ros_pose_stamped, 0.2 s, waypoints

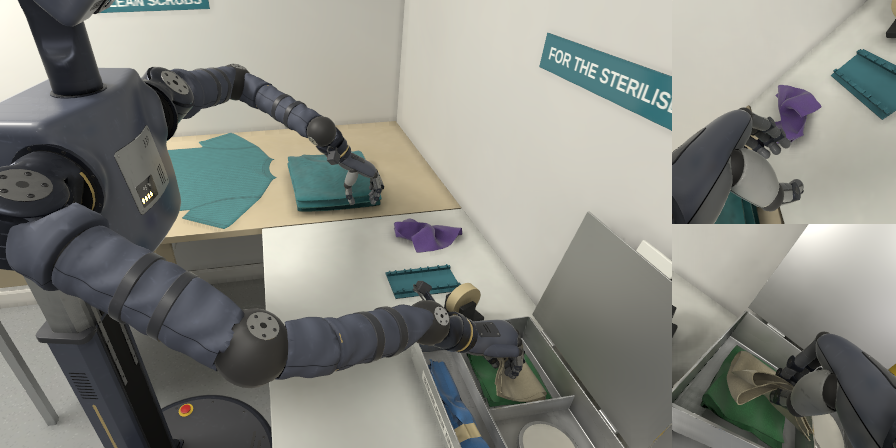R 765 -87 921, 34 8 -94, 91 21 35, 1, tips 15 36 126, 22 52 126, 3 52 126, -13 47 122, -28 49 109. L 494 378 992, 0 0 -100, -99 -17 0, 41, tips 16 -19 124, 21 -75 125, 3 -75 125, -13 -76 121, -27 -78 109. Base. Camera 496 -663 1611, -6 83 -56, 100 6 -1
right_pose: {position: {x: 0.7647, y: -0.0866, z: 0.9215}, orientation: {x: 0.612, y: 0.771, z: 0.140, w: 0.112}}
right_gripper: {position: 0.0006}
right_thumb: {thumb_x: 0.0152, thumb_y: 0.0364, thumb_z: 0.1258}
right_index: {index_x: 0.0222, index_y: 0.0518, index_z: 0.1261}
right_middle: {middle_x: 0.0033, middle_y: 0.0521, middle_z: 0.1264}
right_ring: {ring_x: -0.0130, ring_y: 0.0472, ring_z: 0.1221}
right_little: {little_x: -0.0279, little_y: 0.0488, little_z: 0.1095}
left_pose: {position: {x: 0.4940, y: 0.3781, z: 0.9917}, orientation: {x: 0.765, y: -0.643, z: 0.002, w: 0.001}}
left_gripper: {position: 0.0413}
left_thumb: {thumb_x: 0.0155, thumb_y: -0.0186, thumb_z: 0.1243}
left_index: {index_x: 0.0209, index_y: -0.0749, index_z: 0.1252}
left_middle: {middle_x: 0.0035, middle_y: -0.0749, middle_z: 0.1253}
left_ring: {ring_x: -0.0130, ring_y: -0.0761, ring_z: 0.1212}
left_little: {little_x: -0.0273, little_y: -0.0779, little_z: 0.1088}
base: {forward: 0.0000, left: 0.0000, turn_left: 0.000}

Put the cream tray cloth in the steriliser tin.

right_pose: {position: {x: 0.7523, y: -0.0842, z: 0.9056}, orientation: {x: 0.608, y: 0.766, z: 0.162, w: 0.128}}
right_gripper: {position: 0.0000}
right_thumb: {thumb_x: 0.0158, thumb_y: 0.0516, thumb_z: 0.1209}
right_index: {index_x: 0.0207, index_y: 0.0426, index_z: 0.1234}
right_middle: {middle_x: 0.0038, middle_y: 0.0480, middle_z: 0.1244}
right_ring: {ring_x: -0.0129, ring_y: 0.0476, ring_z: 0.1219}
left_pose: {position: {x: 0.4938, y: 0.3779, z: 0.9922}, orientation: {x: 0.761, y: -0.648, z: 0.004, w: -0.001}}
left_gripper: {position: 0.0424}
left_thumb: {thumb_x: 0.0154, thumb_y: -0.0180, thumb_z: 0.1236}
left_index: {index_x: 0.0209, index_y: -0.0751, index_z: 0.1256}
left_middle: {middle_x: 0.0034, middle_y: -0.0748, middle_z: 0.1253}
left_little: {little_x: -0.0272, little_y: -0.0780, little_z: 0.1088}
base: {forward: -0.0002, left: 0.0000, turn_left: 0.000}
